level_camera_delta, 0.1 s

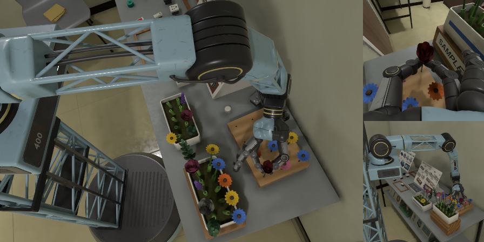R 141 952 254, -14 59 -79, -99 -2 16, 0, tips 0 -14 175, 30 100 174, 0 9 177, -30 100 174. Camera 1094, -14 90 42, 99 16 0

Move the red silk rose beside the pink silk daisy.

R500502500t500504499i500500500m500494498r500500500
